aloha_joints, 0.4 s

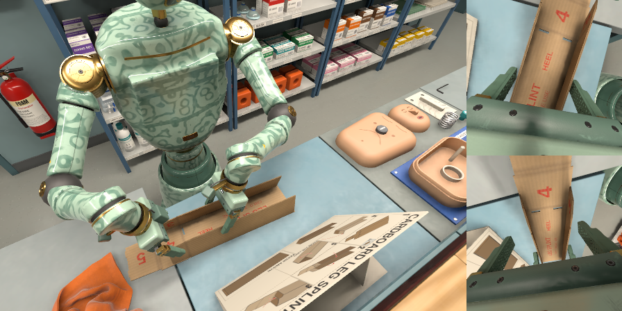R joints 55 33 -30 99 125 -137 4, 509 -192 109, -2 39 -92, -100 -2 2, 110. L joints 66 8 -58 86 96 -107 9, 505 -60 72, 2 -41 -91, -100 -2 -1, 90. Torso joints 280. Base. Camera 835 -177 722, -58 31 -75, 48 88 -2
[1.156, 0.133, -1.010, 1.507, 1.680, -1.859, 0.150, 0.82, 0.965, 0.582, -0.520, 1.725, 2.184, -2.385, 0.070, 1.00, 0.280, 0.000, 0.000, 0.000]

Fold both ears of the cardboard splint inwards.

[1.132, 0.130, -1.011, 1.490, 1.648, -1.835, 0.118, 0.44, 0.908, 0.659, -0.449, 1.704, 2.185, -2.428, -0.025, 1.00, 0.280, 0.000, 0.000, 0.000]
